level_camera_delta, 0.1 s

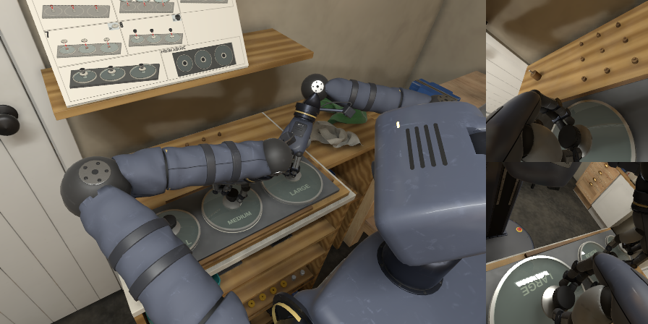R 174 588 619, -1 100 0, -46 -1 -89, 29, tips 15 25 125, 24 69 126, 6 69 125, -10 40 66, -22 39 59. L 4 588 514, 1 100 1, 81 0 -58, 30, tips 15 -24 125, 23 -70 125, 6 -69 125, -10 -40 66, -21 -39 60. Base. Camera 671, 4 68 73, 100 -5 0

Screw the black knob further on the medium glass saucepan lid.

R500499498500500499484t500501500i500499500m500499500r500500499l500500500 L500500499499500501495t500500499i500504500m500505500r500500499l500500500 B500500500
